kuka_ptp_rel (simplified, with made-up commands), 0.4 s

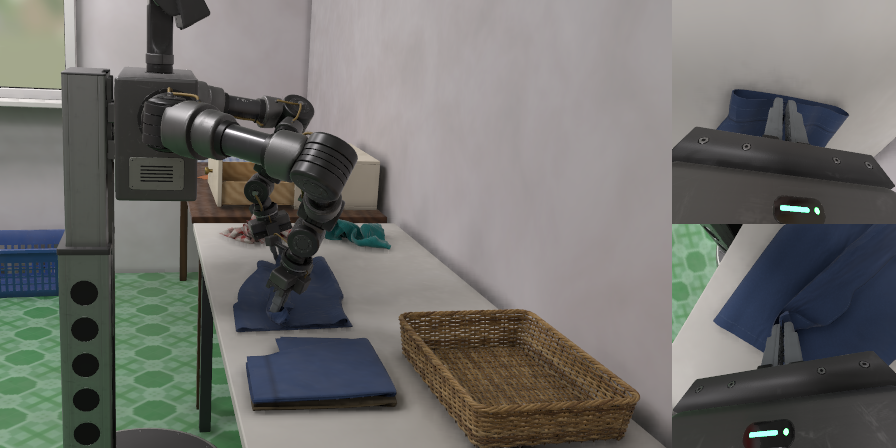R joints 87 47 -126 126 -43 -4 -161, 316 -227 39, -22 34 -91, 66 74 12, 4. L joints 86 19 -128 132 -71 -44 117, 384 200 33, 31 3 -95, 95 7 31, 6. Torso joints 731. Base. Camera 51 -1882 666, 22 94 -24, 97 -22 6

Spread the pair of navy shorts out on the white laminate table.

R: PTP_REL {A1 -1.61, A2 1.08, A3 0.37, A4 1.59, A5 -0.47, A6 -1.56, A7 -2.13}
R: GRIP(0.7)
L: PTP_REL {A1 -0.44, A2 -1.05, A3 -0.54, A4 0.66, A5 -0.87, A6 -0.76, A7 2.24}
L: GRIP(7.4)
